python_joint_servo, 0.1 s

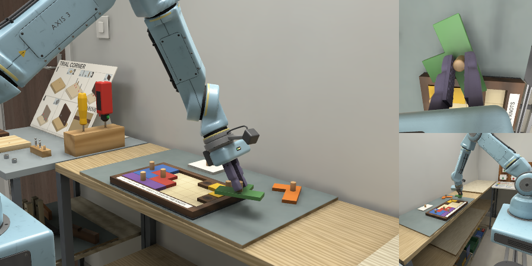R joints 10 44 1 108 128 -36 131, 572 -168 79, 12 -46 -88, -97 -23 -1, 13. Torso joints 537. Base. Camera -116 -781 413, 66 71 -23, 73 -68 1
arm.servo_j([0.172, 0.766, 0.019, 1.883, 2.230, -0.627, 2.293])
arm.gripper.move(0.013)
torso.move(0.537)
base.move(0.000, 0.000, 0.000)

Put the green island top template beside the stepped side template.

arm.servo_j([0.176, 0.718, 0.046, 1.971, 1.958, -0.492, 2.236])
arm.gripper.move(0.010)
